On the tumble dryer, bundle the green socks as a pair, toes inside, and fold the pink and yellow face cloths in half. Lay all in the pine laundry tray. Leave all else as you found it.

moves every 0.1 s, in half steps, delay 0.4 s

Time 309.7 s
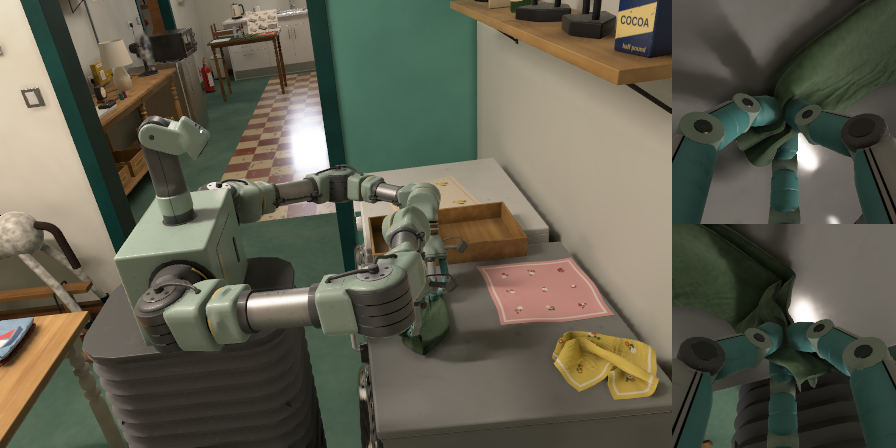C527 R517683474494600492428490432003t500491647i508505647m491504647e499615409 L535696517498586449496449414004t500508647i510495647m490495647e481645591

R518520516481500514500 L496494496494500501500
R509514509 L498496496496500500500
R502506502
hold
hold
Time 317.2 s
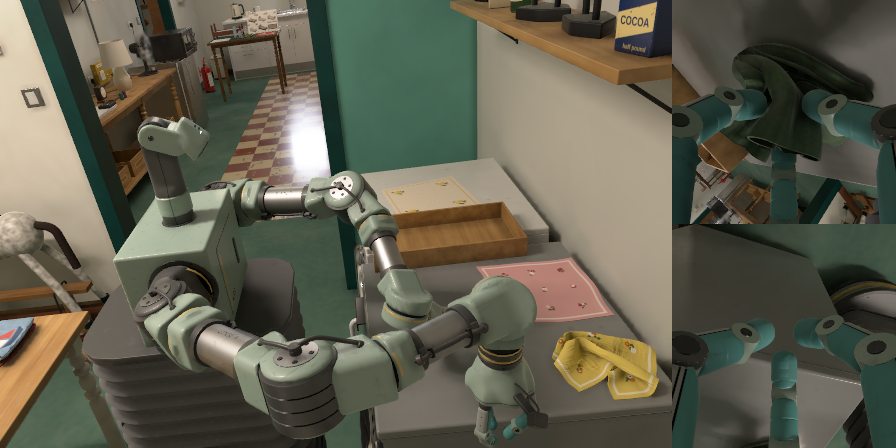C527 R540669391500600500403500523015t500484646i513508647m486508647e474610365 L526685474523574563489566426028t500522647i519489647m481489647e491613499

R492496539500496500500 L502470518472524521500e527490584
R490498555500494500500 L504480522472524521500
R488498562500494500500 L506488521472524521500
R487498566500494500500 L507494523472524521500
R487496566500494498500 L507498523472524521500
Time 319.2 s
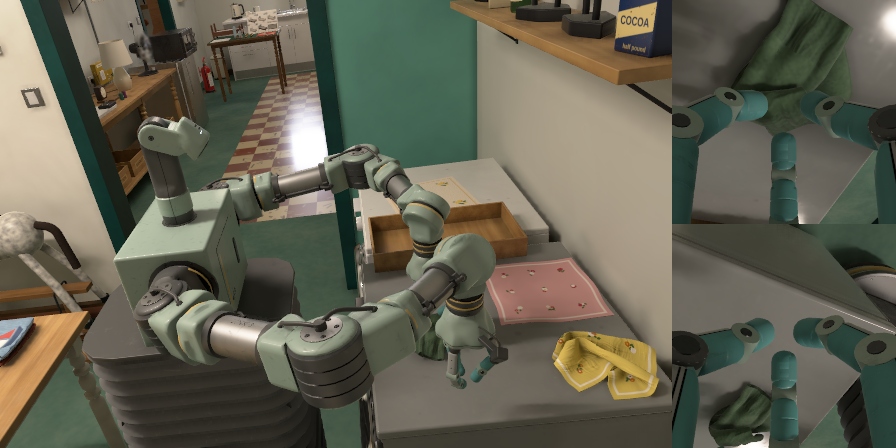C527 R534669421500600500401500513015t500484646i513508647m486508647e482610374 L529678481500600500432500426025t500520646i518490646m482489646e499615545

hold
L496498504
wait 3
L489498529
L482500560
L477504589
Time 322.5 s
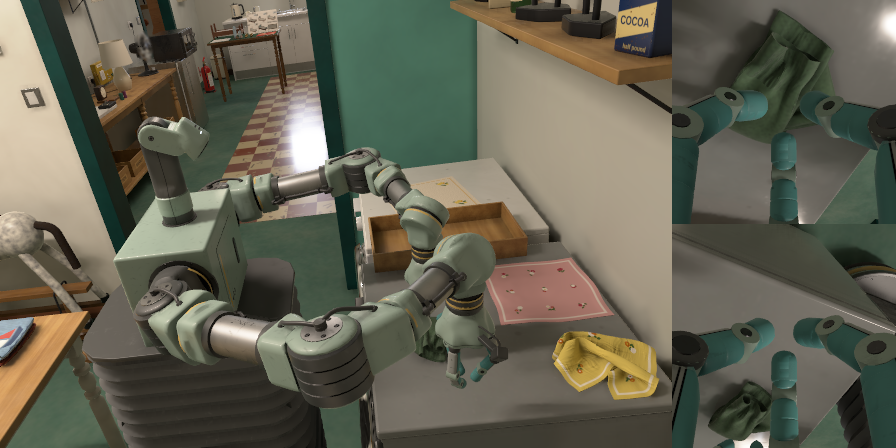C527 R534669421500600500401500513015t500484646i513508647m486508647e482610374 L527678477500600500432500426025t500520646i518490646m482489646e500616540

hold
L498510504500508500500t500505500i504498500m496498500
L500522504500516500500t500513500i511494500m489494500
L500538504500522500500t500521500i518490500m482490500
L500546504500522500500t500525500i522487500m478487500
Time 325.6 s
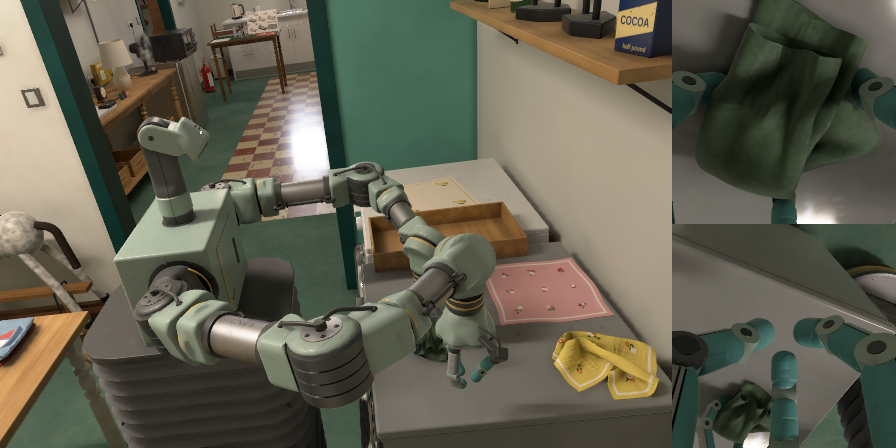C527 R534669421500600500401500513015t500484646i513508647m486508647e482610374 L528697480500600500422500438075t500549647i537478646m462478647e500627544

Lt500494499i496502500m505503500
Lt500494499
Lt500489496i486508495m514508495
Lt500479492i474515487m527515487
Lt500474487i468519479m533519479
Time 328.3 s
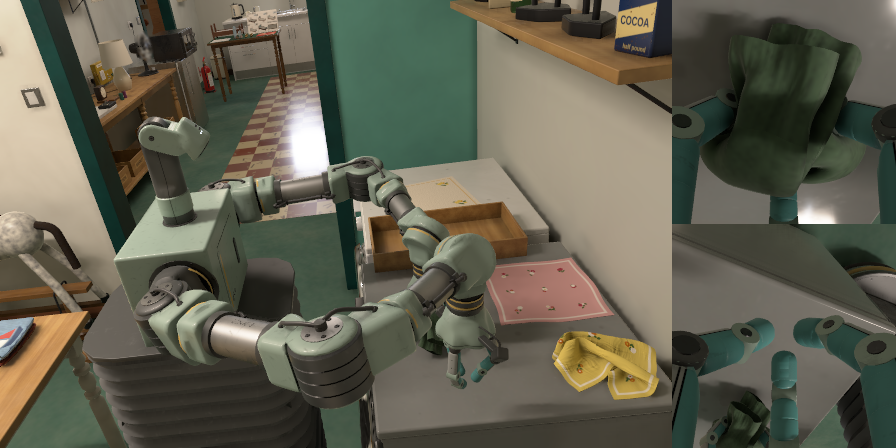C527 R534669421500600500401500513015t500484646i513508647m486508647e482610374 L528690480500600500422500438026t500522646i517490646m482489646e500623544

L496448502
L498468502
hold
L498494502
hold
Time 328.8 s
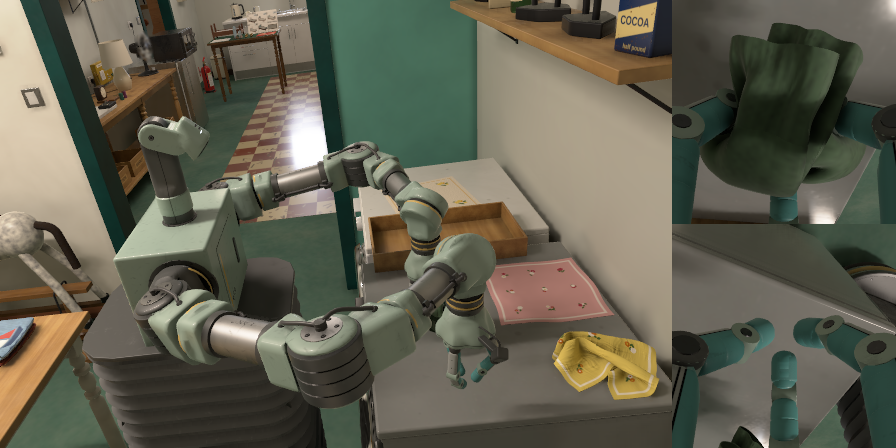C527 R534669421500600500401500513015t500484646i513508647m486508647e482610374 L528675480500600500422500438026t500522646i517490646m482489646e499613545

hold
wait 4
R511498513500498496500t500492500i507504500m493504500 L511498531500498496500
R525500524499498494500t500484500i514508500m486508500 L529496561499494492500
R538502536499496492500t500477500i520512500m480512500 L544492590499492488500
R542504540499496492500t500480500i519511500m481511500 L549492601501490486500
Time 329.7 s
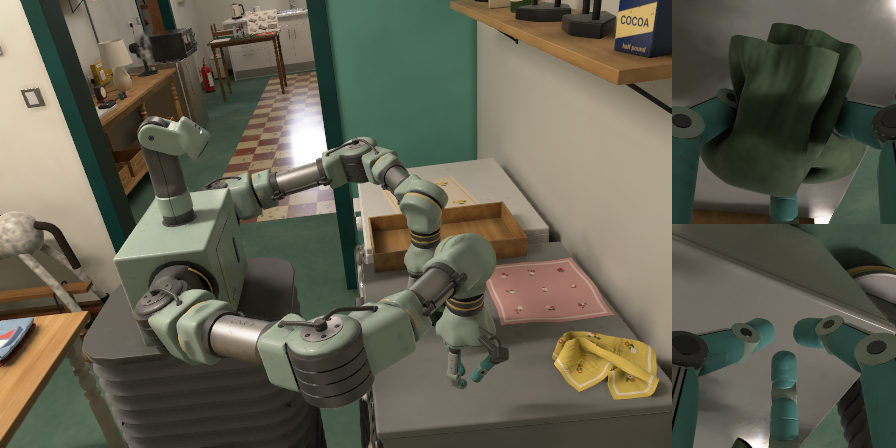C527 R534669421500600500401500513015t500484646i513508647m486508647e482610374 L528672480500600500422500438026t500522646i517490646m482489646e499611544

R545504542499496492500 L552492607500490484500
R544504540499496492500 L554492607502490484500
R546504539499496490500m498501500 L554490607502490484500
R546504539499496490500 L554490607502490484500
R544504540499498490500 L554492607501490486500e480512560
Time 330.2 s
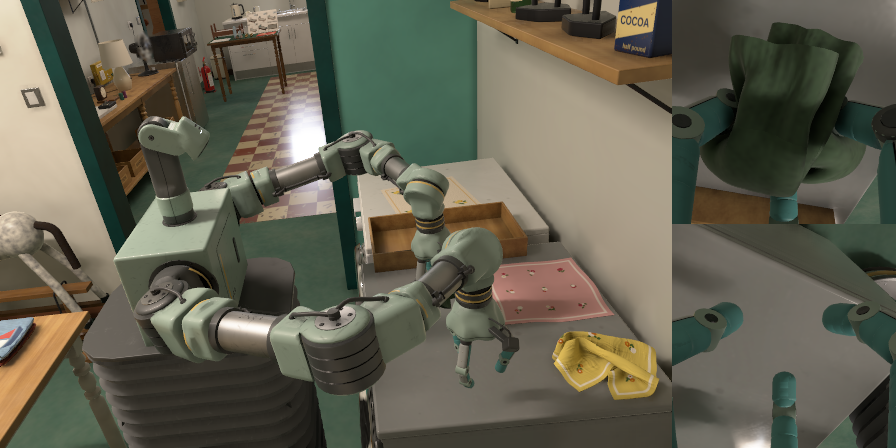C527 R542670427504600500401504510062t500460647i533520647m467520647e486610379 L536671496507600500425506434026t500522646i517490646m482489646e497610555

R544502540499498490500 L554492607501490486500e480516556
R546504539499496490500 L552492607501490486500
R546504537501496490500 L551492605502490484500
R544504538501496492500 L551492605502490484500
R544504538499496492500 L553492605502490484500
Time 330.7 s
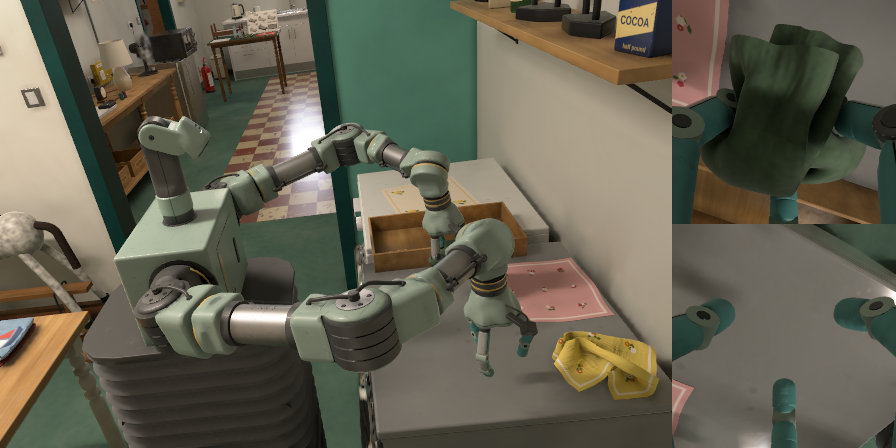C527 R553672436511599499401511508070t500457646i537522647m463522647e492612389 L549670520519598502432515428026t500522646i517490646m482489646e492609571

R544504538499496490500 L553492605500490484500
R544504538499496490500 L553492605500490484500
R542504536499498490500 L553490605500490484500
R538504532499498492500 L551490601502490484500
R533502527499498492500 L546492592502490486500
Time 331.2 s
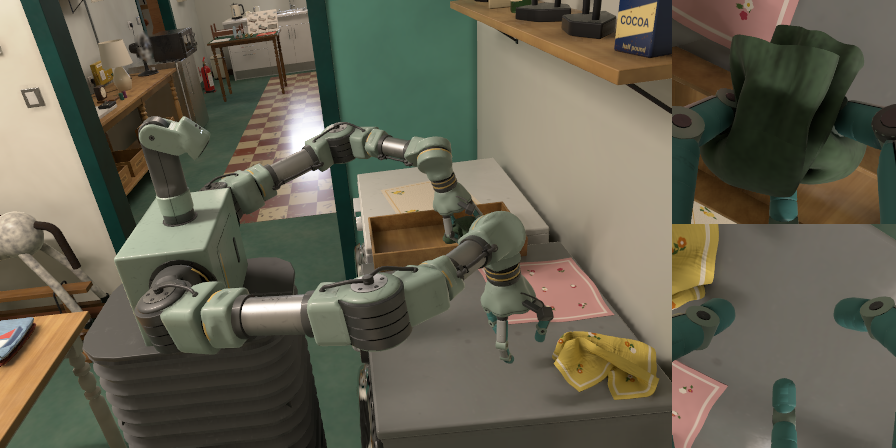C527 R564673445517598499402517505070t500457646i537522647m463522647e497614401 L562669545530595505440523424026t500522646i517490646m482489646e487611583

R524500520 L539494580501492488500
R513500511500498496500 L531492565501494490500
R504498504 L525492550501494492500
L513494529
L505496510
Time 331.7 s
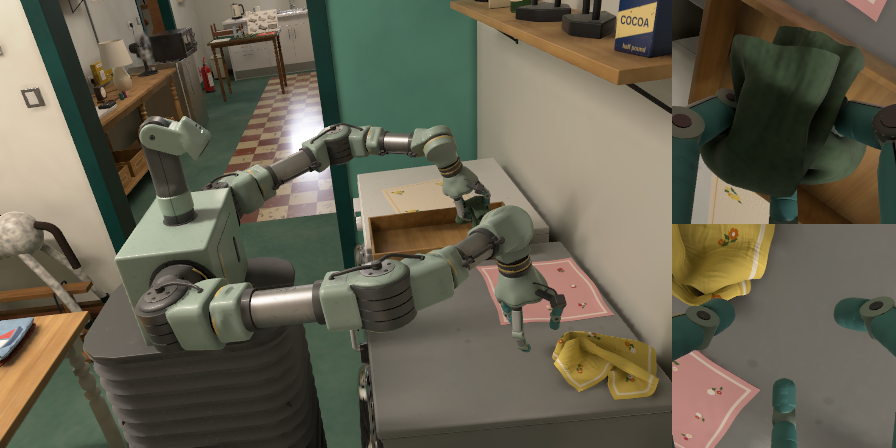C527 R574675453523597499403523503070t500457646i537522647m463522647e500616413 L574667568540591509449530419026t500522646i517490646m482489646e484614589

hold
hold
hold
hold
hold
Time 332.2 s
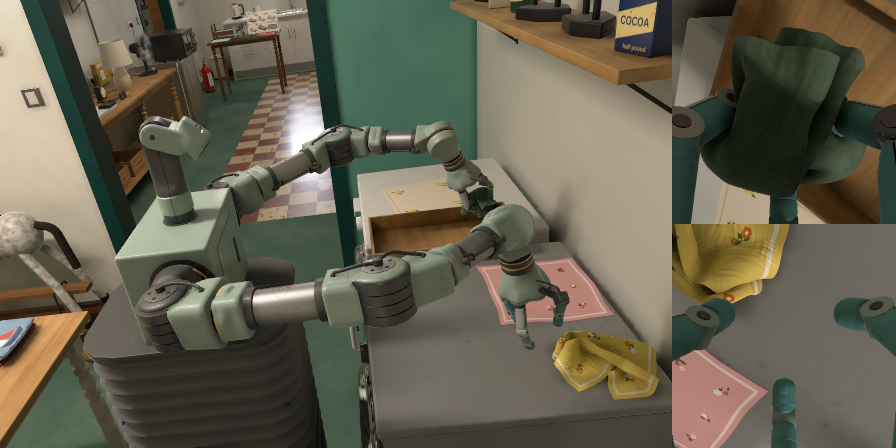C527 R575675454524597499403524502070t500457646i537522647m463522647e501617416 L579667577544589510453532418026t500522646i517490646m482489646e484616589

R496498496 L495496494
L495494492
R495498494
R496498496
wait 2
L504518500
L510542501
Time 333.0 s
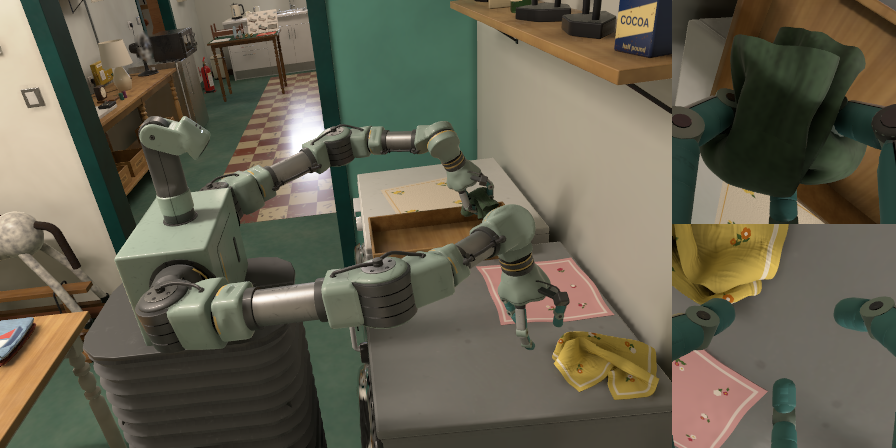C527 R575675454524597499403524502070t500457646i537522647m463522647e501617416 L579667576544589510453533418026t500522646i517490646m482489646e484616589

L516564502
L518570502
L518568502
L516564502
L512552503
L510542501
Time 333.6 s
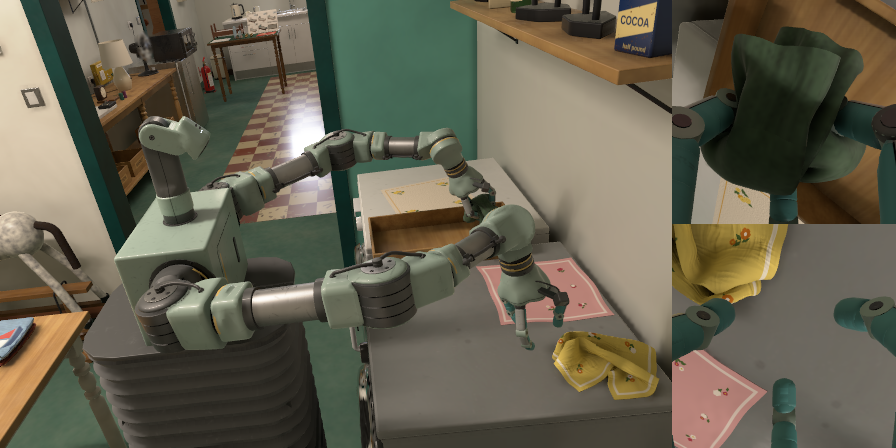C527 R575675454524597499403524502070t500457646i537522647m463522647e501617416 L581673577544589510453532418026t500522646i517490646m482489646e485620588

L506532501500502498500
L504524500
L500512500
L498504498
L496498498
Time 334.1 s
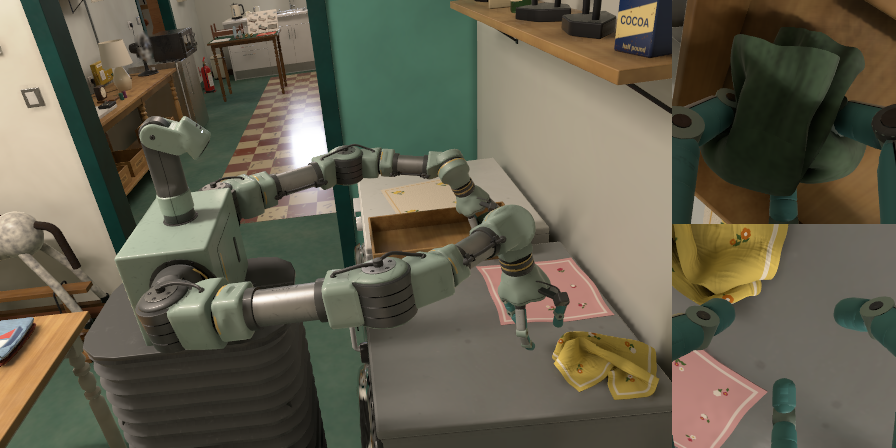C527 R575675454524597499403524502070t500457646i537522647m463522647e501617415 L585688578544589510453532418026t500522646i517490646m482489646e489628583

hold
hold
hold
hold
L496494498
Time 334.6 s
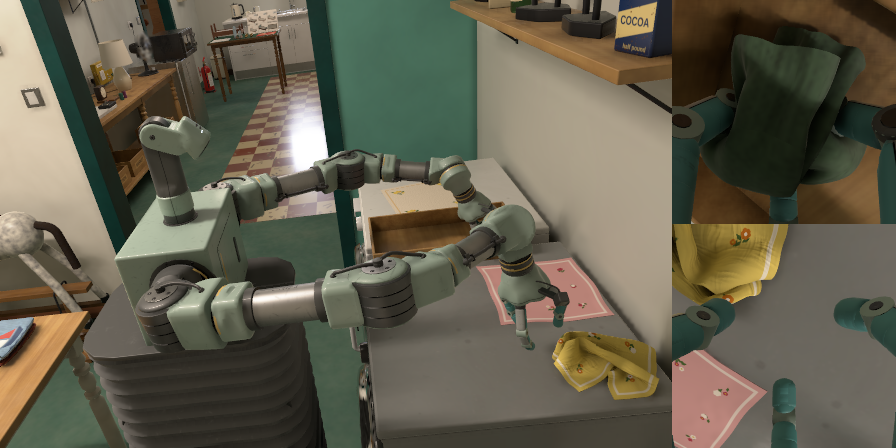C527 R575675454524597499403524502070t500457646i537522647m463522647e501617415 L586692578544589510452533418026t500522646i517490646m482489646e489631581

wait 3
Li501500500m499500500
L494494499t500506501i506497501m494497501
L494490499t500517501i517491501m484491501
L494482499t500524500i522487500m479488500
L489460495t500519499i519489499m482490499
L481436494i512493499m489494499
L471414491
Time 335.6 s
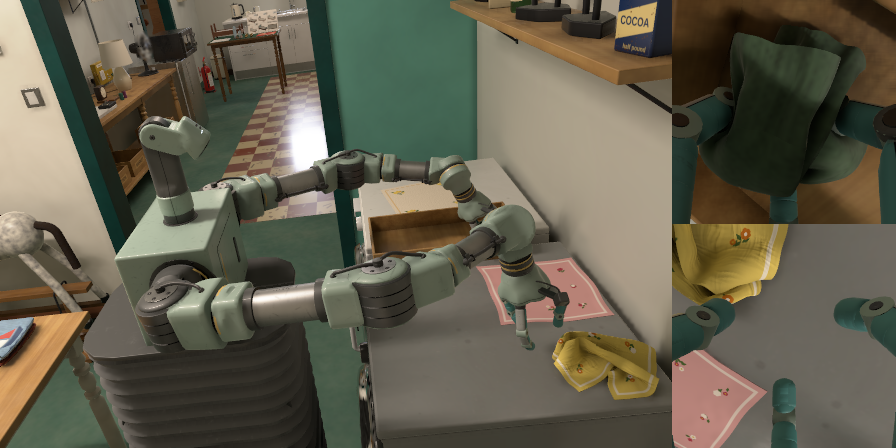C527 R575675454524597499403524502070t500457646i537522647m463522647e501617415 L586691578544589510452533418033t500525647i520488647m479488647e489631581

L462406486500498500500i502499500
L455414475498496504500
L452428467497490510500
L449448457492484519500
L446464449489476525500
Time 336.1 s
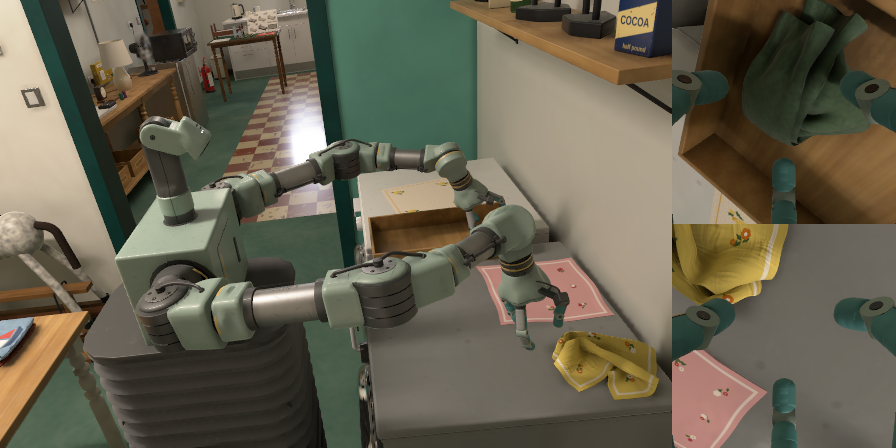C527 R575675454524597499403524502070t500457646i537522647m463522647e501617415 L583679577545589510453533418079t500547646i541476646m459476647e487625585

L442478442487474528500
L437484436487472528500
L433488433487472530500
L433488433487472530500
L437490434489474527500
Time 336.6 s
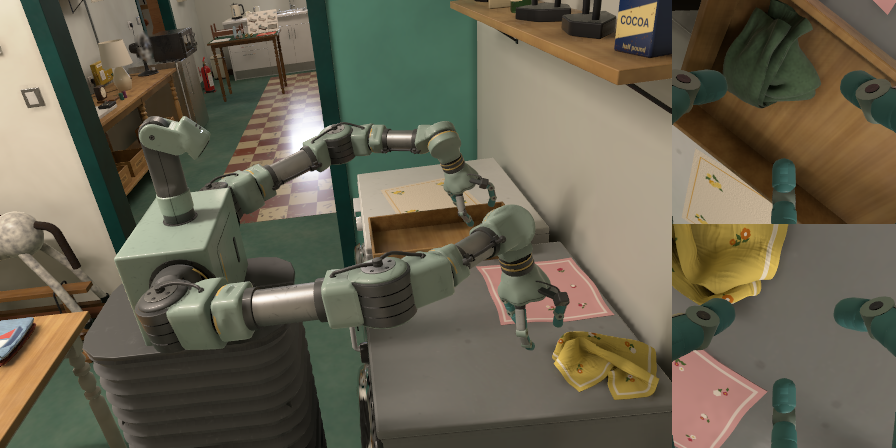C527 R575675454524597499403524502070t500457646i537522647m463522647e501617416 L572667569533594509459523412079t500548646i542476646m459476647e485613587

L444490442489476525500e515500472
L451492451490478523500
L460492462492484519500
L473494477495490511500
hold
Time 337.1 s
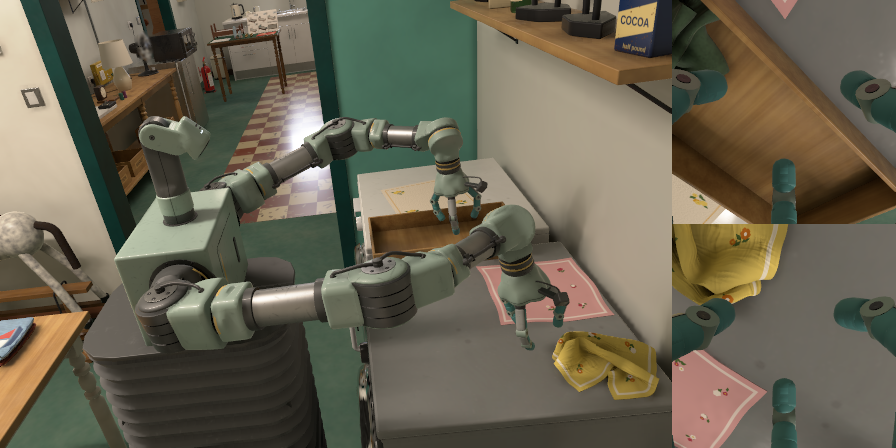C527 R575675454524597499403524502070t500457646i537522647m463522647e501617416 L557665554510599504476507403079t500548646i542476646m459476647e487608582

hold
hold
hold
hold
hold
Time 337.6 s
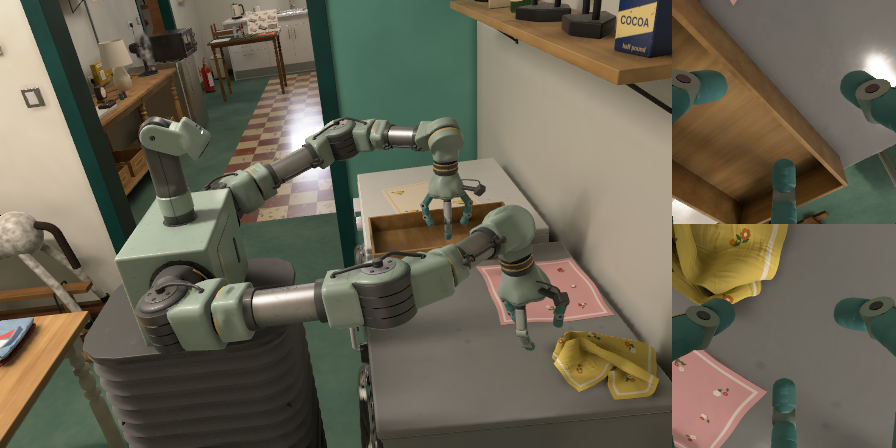C527 R575675454524597499403524502070t500457646i537522647m463522647e501617416 L551664547500600500486500401079t500548646i542476646m459476647e488608580

L498500500
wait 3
L498496498
B501506500
B502517500
L498498504500500500500 B504530499
L497502512 B505541499
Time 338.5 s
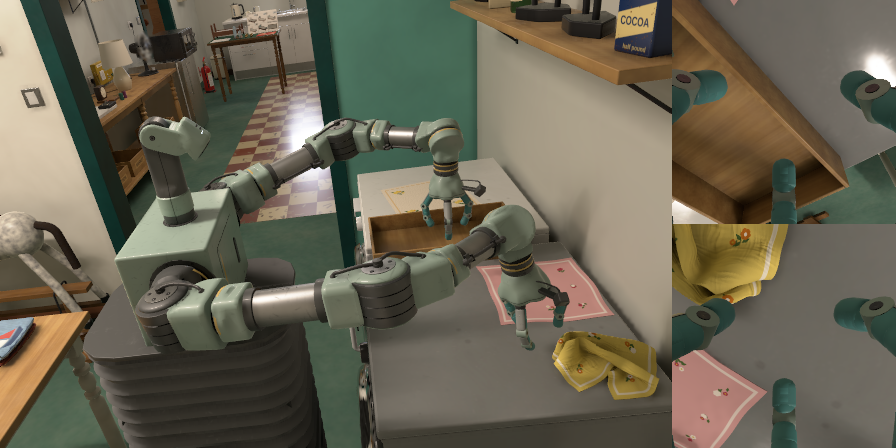C527 R575675454524597499403524502070t500457646i537522647m463522647e501617416 L551664548500600500485500401079t500548646i542476646m459476647e488608580

B506551499
R497496506500500500500 B507557499
B508560498
B508561498
B508559498
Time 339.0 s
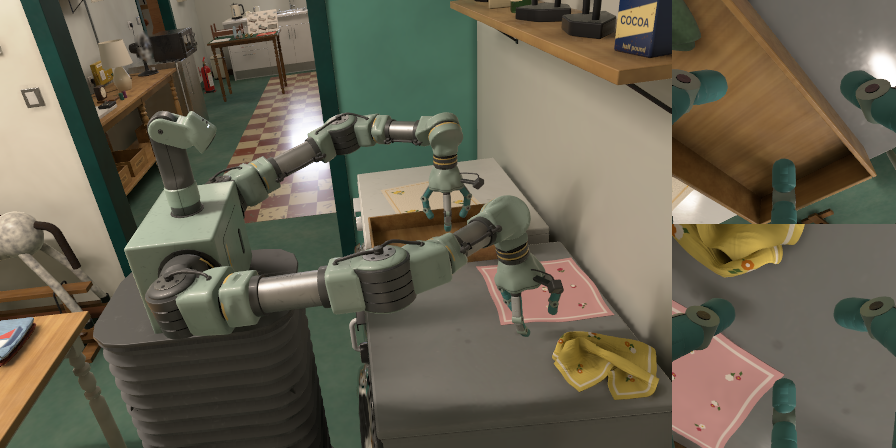C527 R577675467524597499403524502070t500457646i537522647m463522647e502617427 L553664561500600500485500401079t500548646i542476646m459476647e489608591

B507555499
B506548499
B505539499
B504527500
B502515500
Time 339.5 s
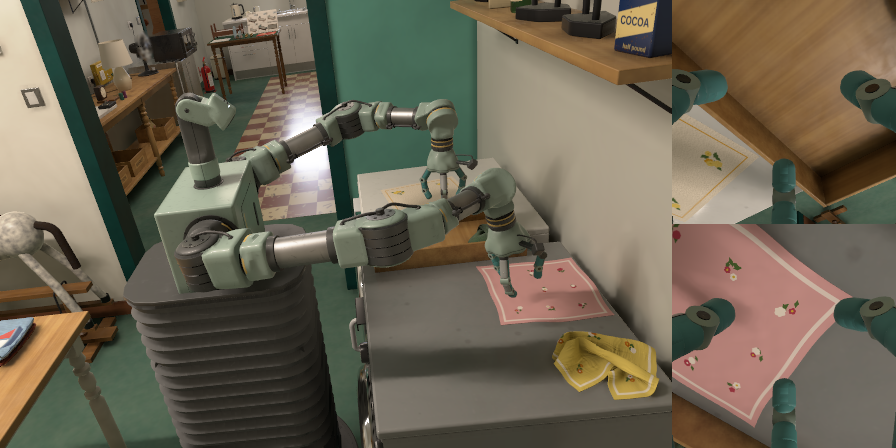C527 R580675496524597499403524503070t500457646i537522647m463522647e505617458 L557664590500600500485500401079t500548646i542476646m459476647e494608623

hold
hold
hold
hold
hold
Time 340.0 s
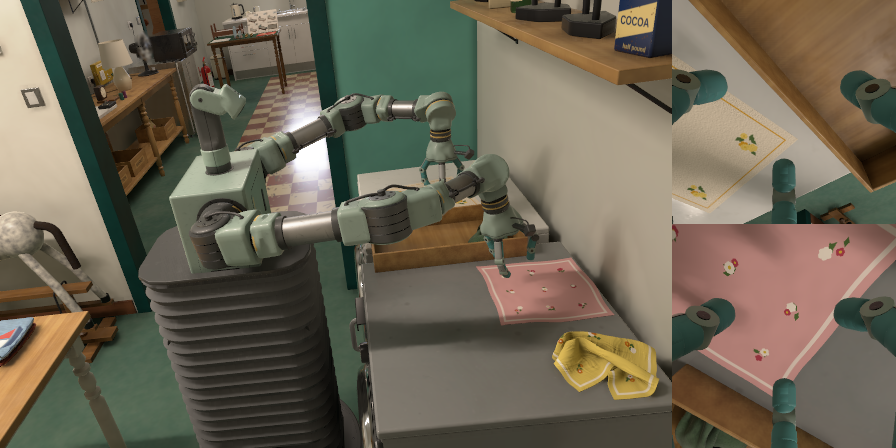C527 R582675514524597499403524503070t500457646i537522647m463522647e507617475 L559665609500600500484500401079t500548646i542476646m459476647e496608641

hold
hold
hold
hold
R498522502 Lt500499500i499500500m501501500
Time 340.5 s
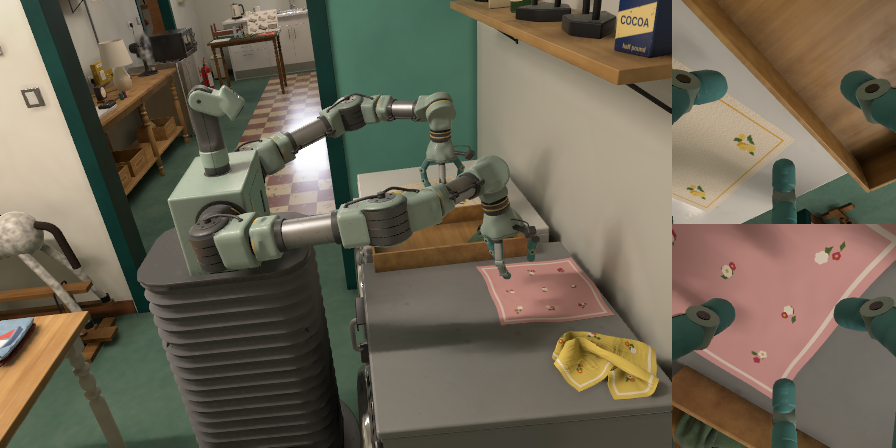C527 R582675514524597499403524503070t500457646i537522647m463522647e507617476 L559664608500600500484500401079t500548646i542476646m459476647e496608641

R501548510 Lt500492500i489506499m511506499
R503568514 Lt500497500i497502500m503502500
R503570512500498500500 Lt500492499i490506499m510506499
R501564506 Lt500500501i502499500m498499500
R498556502 Lt500501500
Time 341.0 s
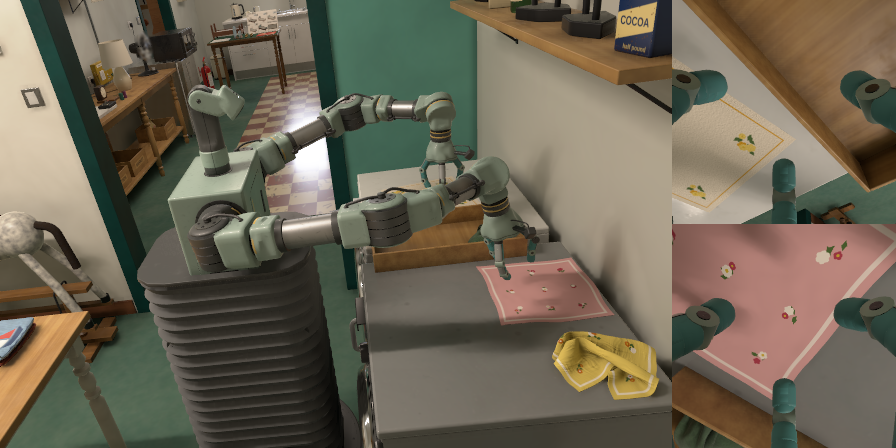C527 R582677514524597499403524503070t500457646i537522647m463522647e507617476 L559664608500600500484500401079t500547646i541476646m459476647e496608641

R498542502 Li504498501
R496532500 Lt500501500
R496518500
R494510499
R483504496
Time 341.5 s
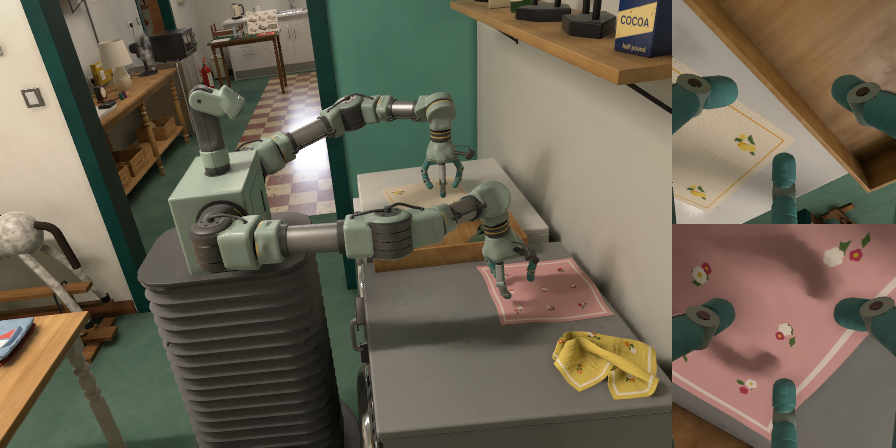C527 R583692516524597499403524502070t500457646i537522647m463522647e508627480 L559664608500600500484500401068t500543647i536479646m464479646e496608641

R473504491
R459504488
R448504485 L497498494500498500500
R434502483m500503500 L494498479500488500500
R421502478 L489498457500478500500
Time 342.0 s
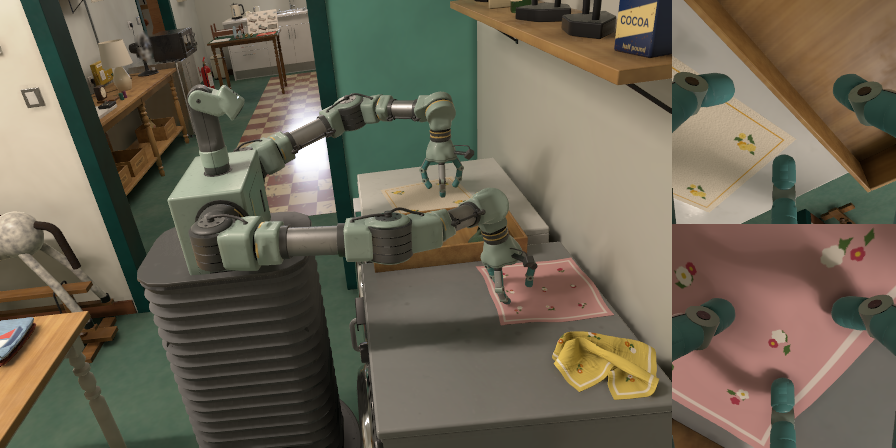C527 R582695516524597499403524502069t500457646i537520646m463520646e508629479 L559664608500600500484500401070t500543647i538478647m463479646e496608641

R413502477i501504501m499504501 L487498437500468500500
R409504475 L486500427500462500500
R409504475i502504501m499504501 L486500425500458500500
R407504476i502504500 L486500425500456500500
R407504476 L486500425500456500500
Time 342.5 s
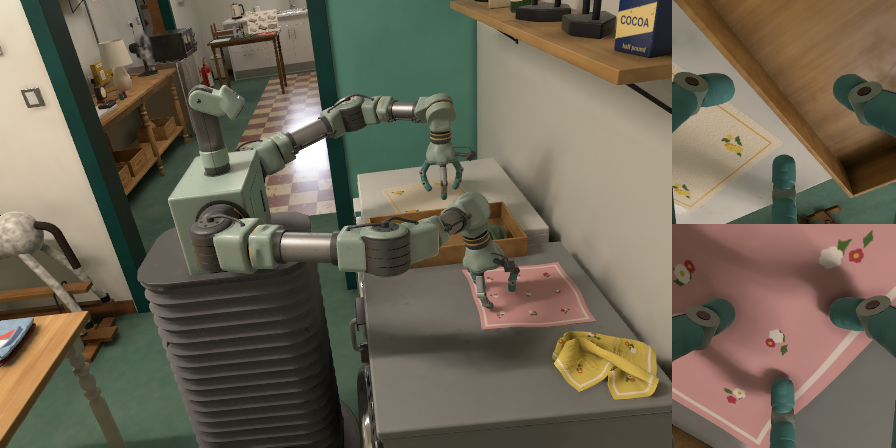C527 R570695513525597500403525502068t500457646i536519646m463520646e505628466 L558665603500600500493500400070t500543647i538478647m463479646e497609640

R407504476i502505501 L486502425500458500500
R409504477i502504501m499504500 L486500425500458500500
R413504479m499505500 L486500425500458500500
R423504480i503504501 L486500425500458500500
R434504483 L486500425500458498500
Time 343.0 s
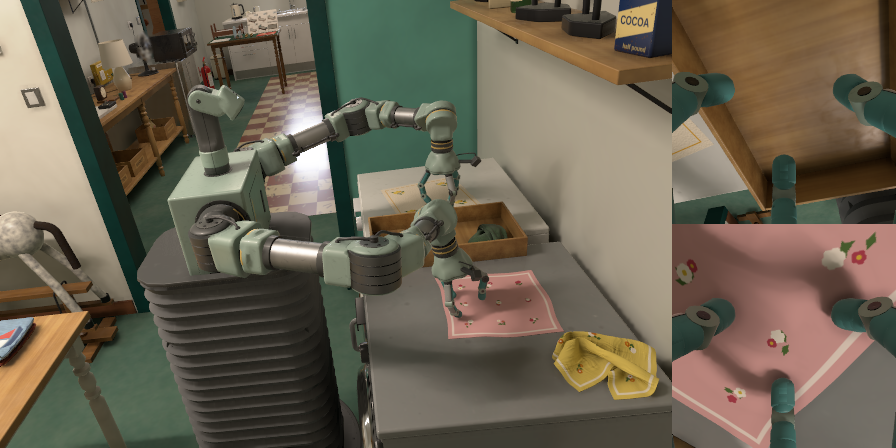C527 R550695508525597500403525502069t500457646i536521646m463521647e499626450 L556665586500600500526500404070t500543647i538478647m463479646e500610632

R446504486 L486502427500458498500
R457500489m500502501 L486502427500458500500
R472476487 L487502431500458500500
R488448481i503504501 L487502435500458500500e510520445
R507432471500494502500i501501500m501499500 L488504443500458500500
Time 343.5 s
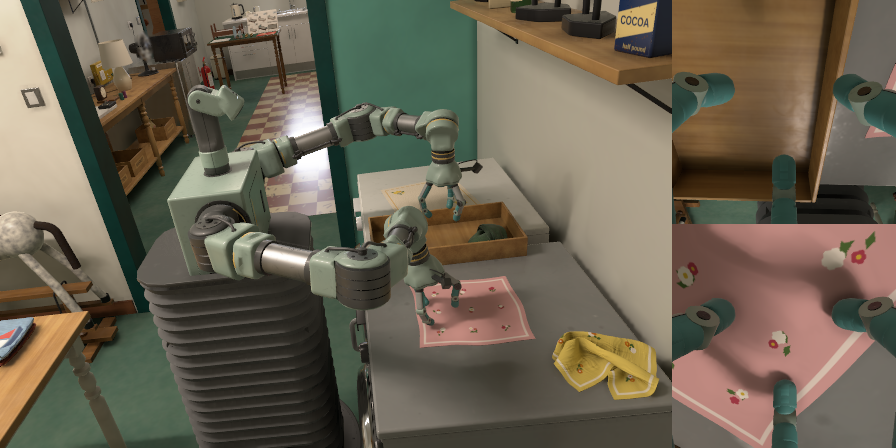C527 R534695504525597500403525502070t500457646i537521646m462523646e493625440 L553666569500600500556500417070t500543647i538478647m463479646e504611621

R518440462499486506500i499498499m501497499 L489508449500460500500
R529460453497478510500i498497499 L491514451500472500500
R535476450495470513500 L493522449
R540490443496468515500 L493528449
R544494439496466517500 L495532450
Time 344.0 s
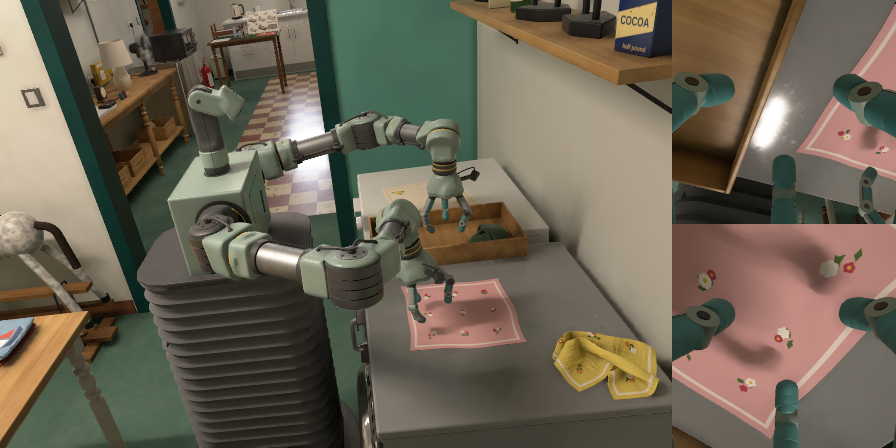C527 R531687499523597500403523500073t500457646i539525647m462524647e490621435 L551667554500600500580501441070t500543647i538478647m463479646e507614609

R546496437496466517500 L493536452
R546494439496466515500 L495540456
R540496443497468512500 L496538460
R537496450497470512500 L494536466
R530498457497476510500 L495530472
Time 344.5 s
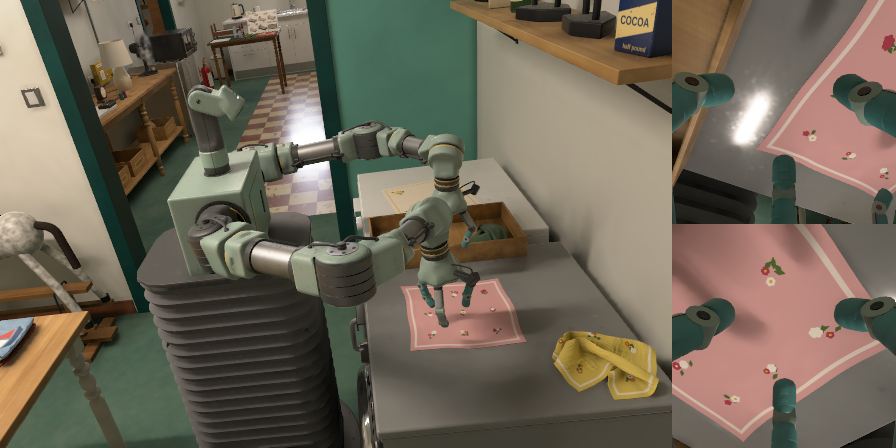C527 R540684486512599502403512477070t500457646i537522646m463522646e487617432 L550673542499600501586501448070t500543647i538478647m463479646e508618599

R525496467497480508500 L496524478
R514496480 L497514486
hold
hold
hold
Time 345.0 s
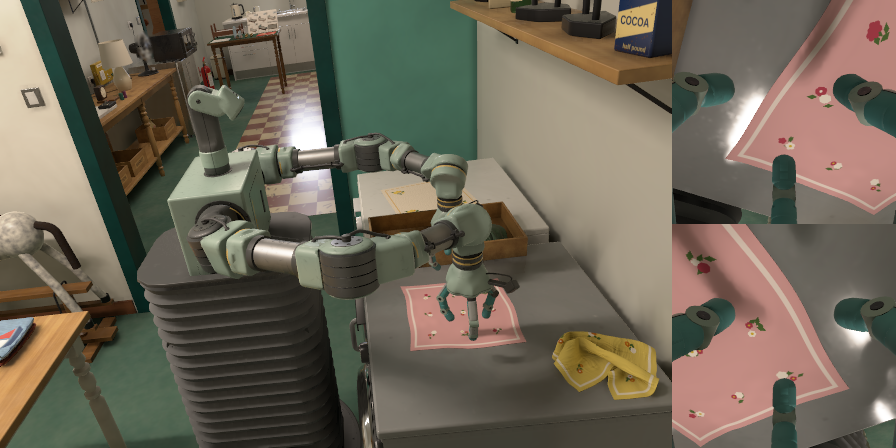C527 R549684474501600501410502456070t500457646i537522646m463522646e489615435 L550682533499600501585501448070t500543647i538478647m463479646e508624590

hold
hold
R498498504 L496496504
R499498506 L497496506
hold
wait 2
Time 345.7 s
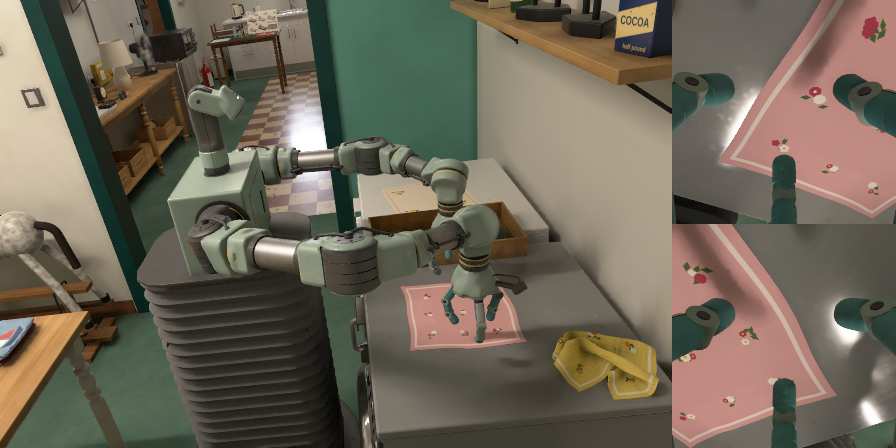C527 R550683472500600500412500452070t500457646i537522646m463522646e489615436 L550683531499600500585501448070t500543647i538478647m463479646e507625588

R496514502t500502500i498499500m502499500 L498516504500500498500t500497500i498501500m502501501
R496532502t500505500i496497500m504497500 L498534504t500495500i495502500m504502501
R494546505 L498548504t500495500m504502500
R496546504t500505500i496497500m504497500 L498550502t500495500i495503500m505503500
R497540506t500505500i496498500m504498500 L498544502t500495500i495503500m505503500
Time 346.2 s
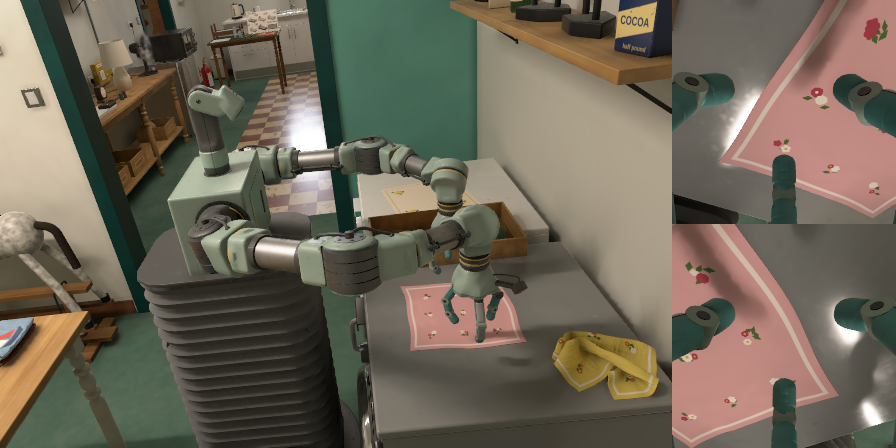C527 R550683472500600500412500452070t500457646i537522646m463522646e490615436 L550683532499600500585501448070t500543647i538478647m463479646e507625589

R497534506t500505500i496498500m504498500 L496536500t500495500i495503500
R497522506t500505500i496498500m504498500 L496522498t500495500i495503500m505503500
R496514504498498500500t500505500i496498500m504498500 L496514498t500495500i495503500m505503500
R498506504t500505500i496498500m504498500 L496508498498502498500t500495500i495503500m505503500
R499502506t500505500i496498500m504498500 Lt500495500i495503500m505503500
